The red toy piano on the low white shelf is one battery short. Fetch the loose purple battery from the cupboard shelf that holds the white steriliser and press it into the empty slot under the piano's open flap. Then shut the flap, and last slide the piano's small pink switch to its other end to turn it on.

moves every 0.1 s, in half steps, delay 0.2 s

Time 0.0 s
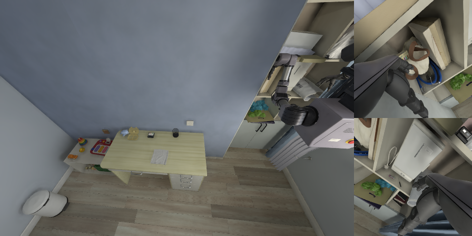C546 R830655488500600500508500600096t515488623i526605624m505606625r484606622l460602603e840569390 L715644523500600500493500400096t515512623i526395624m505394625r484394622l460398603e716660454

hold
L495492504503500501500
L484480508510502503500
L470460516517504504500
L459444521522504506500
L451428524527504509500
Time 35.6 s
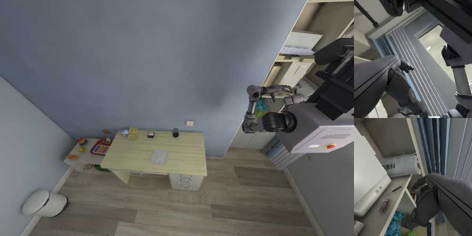C546 R802703514500562579600508494050t515502624i524591625m505543574r489540566l473537560e764712410 L702643437582555482447584513096t515512623i526396625m505393625r484393622l461399604e655708414

R507506588487500501500
R503506578487500501500
R501508562488500498500
R500506543491500499500
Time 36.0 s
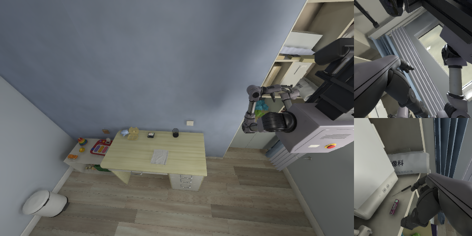C546 R803704531499568573599508494050t515502624i524591625m505543574r489540566l473537560e762701425 L702643437582555482447584513096t515512623i526396625m505393625r484393622l461399604e655708414

R500506522
hold
hold
hold
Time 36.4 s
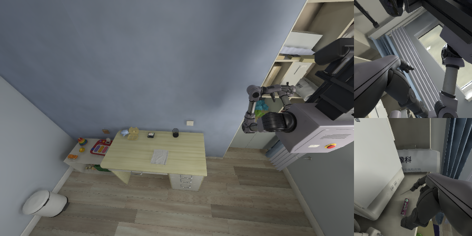C546 R803706539499572570600507493050t515502624i524591625m505543574r489540566l473537560e761696431 L702643438582555482447584513096t515512623i526396625m505393625r484393622l461399604e655708414

hold
hold
hold
R503500501
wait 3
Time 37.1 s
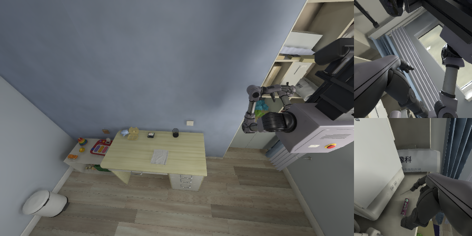C546 R803706538499571570600507493050t515502624i524591625m505543574r489540566l473537560e761696431 L702643437582555482447584513096t515512623i526396625m505393625r484393622l461399604e655708414

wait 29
R497506514t500504500i500496500
R495514526497500499500i500495500
R495518526t500510500i499490500m500500498r500500498l500500498
R498522516498500501500t500502500i500499500m500501500r500500501l500501500
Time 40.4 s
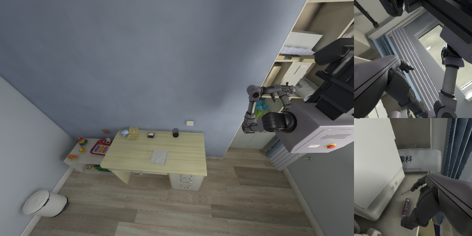C546 R803707541500572569600507493046t515505624i524587625m505543574r489540566l473537560e761694433 L702643437582555482447584513096t515512623i526396625m505393625r484393622l461399604e655708414

R498524507m500500501r500500501l500500501
R499520503t499500500i500498500m500500501r500500501l500500501
R498512501498500501500t500504500i500495500
R500504500497500499500t500504500
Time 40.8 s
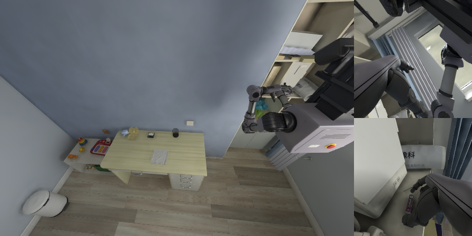C546 R803712543500573569600507493042t515508624i524585625m505544574r489540566l473538560e760692434 L702643437582555482447584513096t515512623i526396625m505393625r484393622l461399604e655708414

Rt500504500i499495500
Rt500503500i500495500
Rt500503500i500495500
Rt500503500i500495500
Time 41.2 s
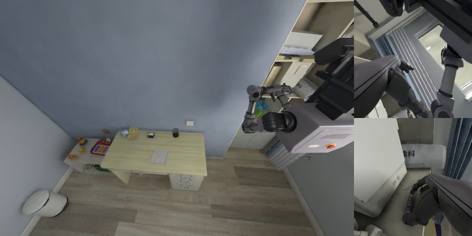C546 R803712543500573568600507493035t515511624i523578626m505544574r489540566l473538560e760692434 L702643437582555482447584513096t515512623i526396625m505393625r484393622l461399604e655708414

Rt500504500i500495500
Rt500501500i500499500
Rt500507500i500494499m500500499r500500499l500500499
Rt500514498i499488497m500500497r500500497l500500497
Rt501518497i499484496
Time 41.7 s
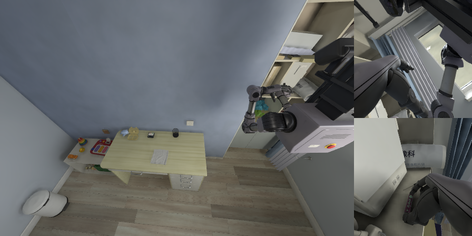C546 R803712543500573568600507493032t515512624i523575626m505544574r489540566l473538559e760692434 L702643437582555482447584513096t515512623i526396625m505393625r484393622l461399604e655708414

Rm500500497r500500497
Rt501519497i499483496m500500497r500500497l500500498
Rm500500497l500500498
Rm500500497r500500497l500500498
Rm500500497r500500497l500500498
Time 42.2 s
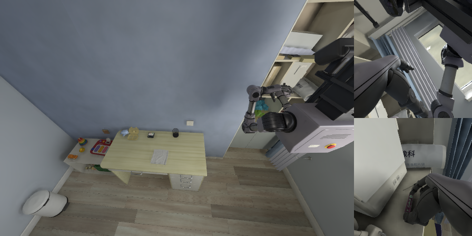C546 R803712543500573568600507493029t515514624i523573625m505544569r489540561l473538555e760692434 L702643438582555482447584513096t515512623i526396625m505393625r484393622l461399604e655708414

R499498498
R501484491502500499500m500500497r500501497l500501498
R503468480
R503468460504500500500t503518498m500500497l500501498
R504478440507498502500t504518498m500501498r500501499
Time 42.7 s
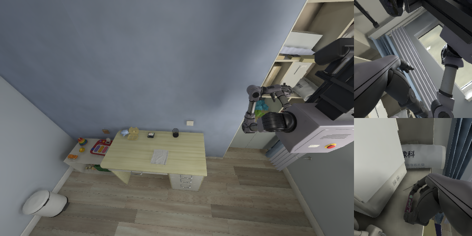C546 R803710542500573569600507493029t513515624i523573625m505544565r488541557l473538553e761693433 L702643437582555482447584513096t515512623i526396625m505393625r484393622l461399604e655708414

R503492415509500501500
R503500400511500500500m500501499r500502499l500501499
R501510394511502500500
R497522394509504501500
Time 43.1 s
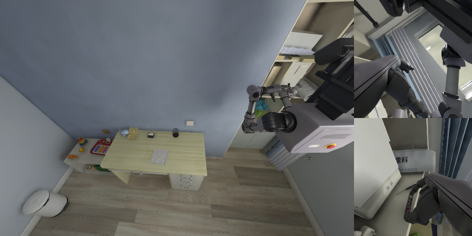C546 R803706528499569572600508494029t514515624i523573625m505545563r488542556l473539551e763706419 L702643437582555482447584513096t515512623i526396625m505393625r484393622l461399604e655708414

R489538401506508500500
R481554409504510500500
R473566416502514499500
R471572421500516500500
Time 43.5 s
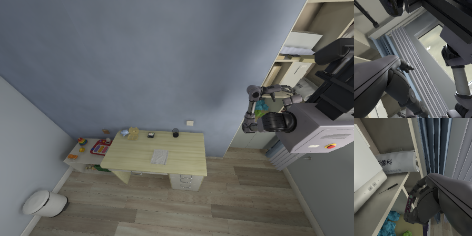C546 R802711507502565576599508490029t514515624i523573625m505545563r488543556l472540551e763717399 L702643437582555482447584513096t515512623i526396625m505393625r484393622l461399604e655708414

R470574424500516500500
R472574425500516500500
R471574426500516500500
R470576424500516500500
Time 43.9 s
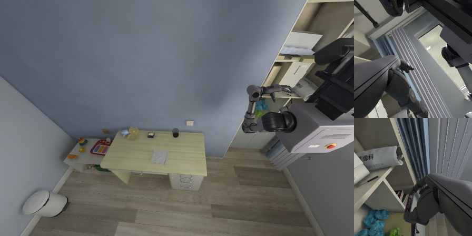C546 R797726490511564576598508480029t514515624i523573625m505545563r488543555l472540551e754723382 L702643437582555482447584513096t515512623i526396625m505393625r484393622l461399604e655708414

R471574426500516500500
R470574424500516500500
R472570429500514500500t504518497l500501500
R473566433500514500500
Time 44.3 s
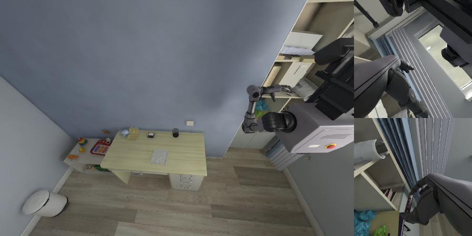C546 R791741475520564574595508468029t514515624i523573625m505545563r488543556l472540551e745724367 L702643437582555482447584513096t515512623i526396625m505393625r484393622l461399604e655708414

R479552448500512500500
R485536463498508501500
R495518483
hold
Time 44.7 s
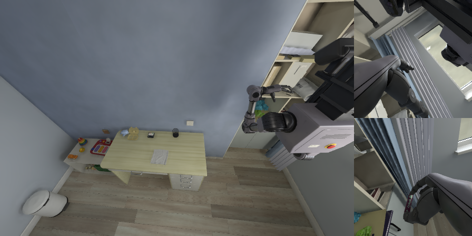C546 R786753462526564572591508460029t515515624i523573625m505545563r488543556l472541551e740722358 L702643437582555482447584513096t515512623i526396625m505393625r484393622l461399604e655708414

hold
hold
hold
hold
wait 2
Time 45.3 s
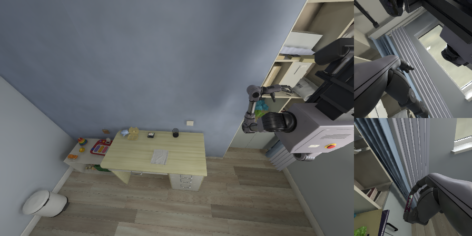C546 R786755461527565571591508459029t515515624i523573625m505545563r488543555l472541551e740722357 L702643437582555482447584513096t515512623i526396625m505393625r484393622l461399604e655708414

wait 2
B500502500
B499506500
B498511500
B498516500
B497521500
B497525499
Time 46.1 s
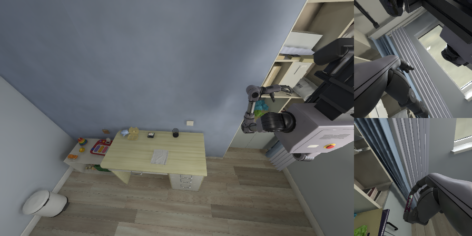C546 R783755460527565571591508459029t515515624i523573625m505545563r488543555l472541551e736722357 L700643437582555482447584513096t515512623i526396625m505393625r484393622l461399604e651708413

B496530499
B496534499
B495538500
B494542500
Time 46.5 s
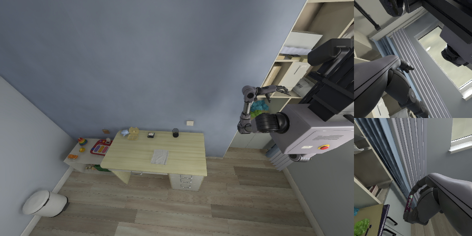C546 R773755459527565571591508459029t515515624i523573625m505545563r488543555l472541551e724722355 L689643435582555482447584513096t515512623i526396625m505393625r484393622l461399604e639708412

B494546500
B493549499
B493553499
B492557499
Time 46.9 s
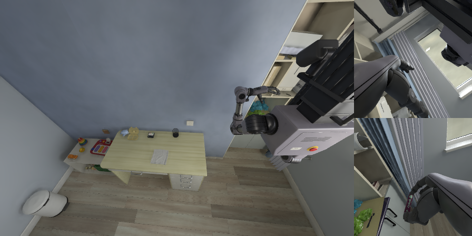C546 R755755456527565571591508459029t515515624i523573625m505545563r488543555l472541551e705722352 L671643433582555482447584513096t515512623i526396625m505393625r484393622l461399604e621708409

B492560499
R498500501 B492563499
B492564499
B491567499
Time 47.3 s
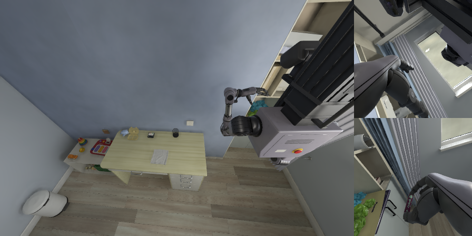C546 R731755452527565571591508459029t515515624i523573625m505545563r488543555l472541551e681722349 L647643430582555482447584513096t515512623i526396625m505393625r484393622l461399604e596708406

B490570499
B490572500
R502500499502500499500 B490575499
B490576499
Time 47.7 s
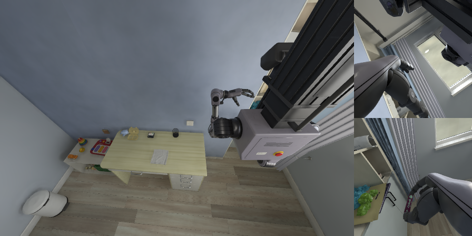C546 R704754448527565571591508458029t515515624i523573625m505545563r488543556l472541551e652722345 L620643426582554482447584513096t515512623i526396625m505393625r484393622l461399604e568708402

B490576499
B490577499
B489579499
B489579499
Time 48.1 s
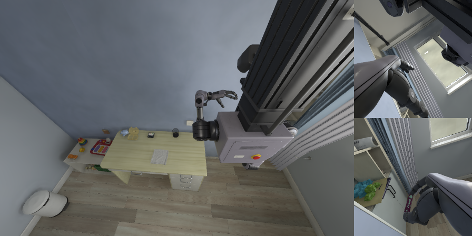C546 R673755444527564572591508458029t515515624i523573625m505545563r488543556l472541551e621722340 L589643422582555482447584513096t515512623i526396625m505393625r484393622l461399604e536708398

B489579499
B490578499
B490579499
B490577499
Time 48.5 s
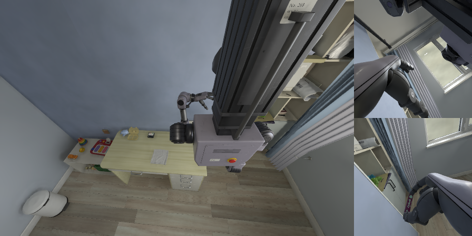C546 R640754439528564572590508458029t515515624i523573625m505545563r488543556l472541551e588722336 L556643417582554481447584513096t515512623i526396625m505393625r484393622l461399604e504708394

R503498501 B489578499
B489576499
B490575499
B491573499
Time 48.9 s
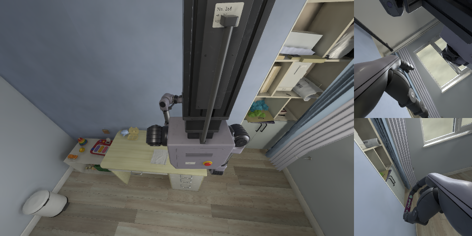C546 R608755435528564571590508458029t515515624i523573625m505545563r488543555l472541551e556722332 L524643413582555481447584514096t515512623i526396625m505393625r484393622l461399604e472708390

B491570499
B491567499
B491566499
B491562500
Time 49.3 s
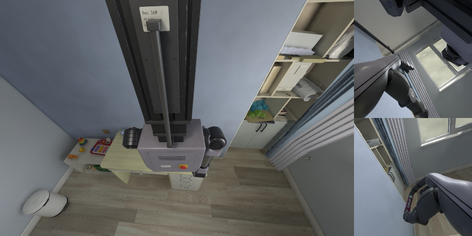C546 R579754431528564571590508458029t515515624i523573625m505545563r488543556l472541551e526722328 L495643410582554481447584514096t515512623i526396625m505393625r484393622l461399604e443708386

B492561499
B492558499
B493554499
B493550500
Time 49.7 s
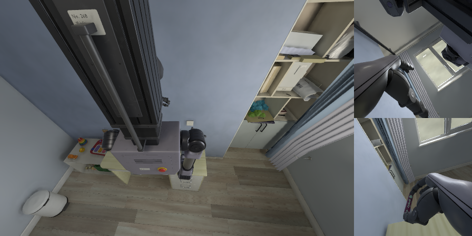C546 R553755428528564571590508457029t515515624i523573625m505545563r488543555l472541551e501722325 L469643406581555481447584514096t515512623i526396625m505393625r484393622l461399604e418708383

B494546500
B494542499
B495539499
B495535499
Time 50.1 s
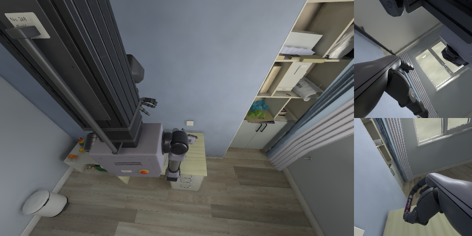C546 R532755425528564571590508457029t515515624i523573625m505545563r488543556l472541551e482722322 L448643404581555481447584514096t515512623i526396625m505393625r484393622l461399604e398708381

B496529500
B497525500
B497521500
B498517500
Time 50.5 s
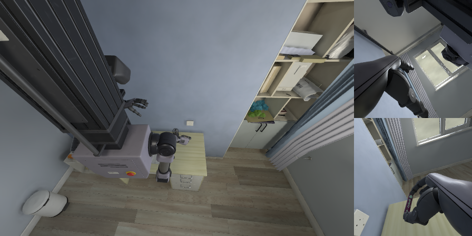C546 R519755423529564571590508457029t515515624i523573625m505545563r488543555l472541551e469722321 L435643402581555480447584514096t515512623i526396625m505393625r484393622l461399604e386708380

B498512500
B499507500
hold
B501503500
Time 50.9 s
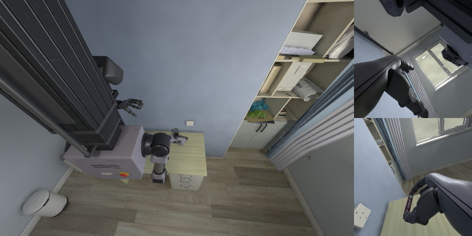C546 R512755423528564571590508457029t515515624i523573625m505545563r488543555l472541551e463722320 L428643401581555480447584514096t515512623i526396625m505393625r484393622l461399604e380708379

B503507501
B505512502
B506517504
B507521505
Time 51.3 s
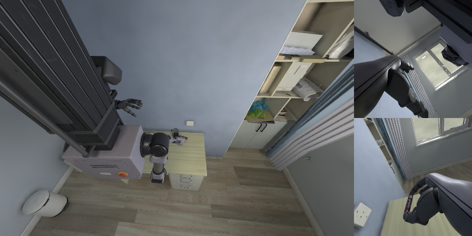C546 R510755423528564571590508457029t515515624i523573625m505545563r488543556l472541551e461722321 L426643402582555480447584514096t515512623i526396625m505393625r484393622l461399604e377708380

B509526506
B511531506
B513535507
B514538508
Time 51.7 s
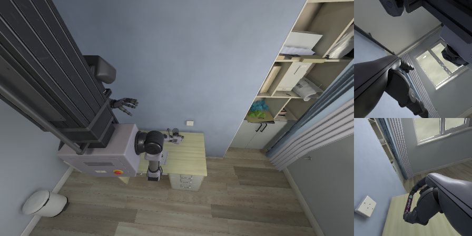C546 R500755428527564572591508459029t515515624i523573625m505545563r488543555l472541551e451722326 L416643406582555482447584513096t515512623i526396625m505393625r484393622l461399604e366708383

B515542509
B517546509
B518550510
B519554511
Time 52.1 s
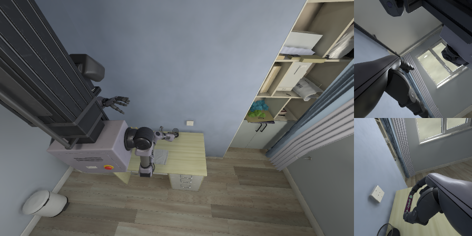C546 R481754436526564572592508461029t515515624i523573625m505545563r488543556l472541551e433722333 L398643412582554484447584512096t515512623i526396625m505393625r484393622l461399604e348708388

B520557512
B521560513
B522563513
B524566514
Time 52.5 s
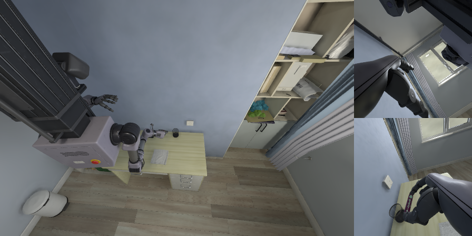C546 R454755446523564573593508464029t515515624i523573625m505545563r488543555l472541551e410722342 L372643419583555486446584510096t515512623i526396625m505393625r484393622l461399604e322708394

B524568514
B524569514
B525572515
B526571515
